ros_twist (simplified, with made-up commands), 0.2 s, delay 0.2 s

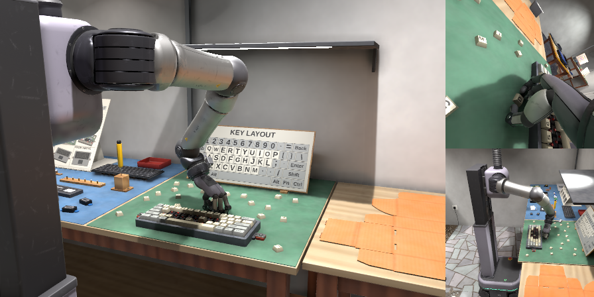R 430 -161 -2, 0 0 -100, -34 -94 0, 18, tips 14 18 91, 14 61 91, 5 37 63, -9 33 55. Base. Camera -497 -587 421, 89 39 -22, 40 -92 -1

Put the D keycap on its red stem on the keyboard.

twist: {linear: {x: 0.000, y: 0.000, z: 0.000}, angular: {x: 0.00, y: 0.00, z: 0.00}}
gripper: {position: 0.010}
thumb: {thumb_x: 0.005, thumb_y: 0.008, thumb_z: 0.000}
index: {index_x: 0.000, index_y: -0.005, index_z: -0.005}
middle: {middle_x: 0.000, middle_y: 0.000, middle_z: 0.000}
ring: {ring_x: 0.000, ring_y: 0.000, ring_z: 0.000}
cmd_vel: {linear: {x: 0.000, y: 0.000}, angular: {z: 0.00}}
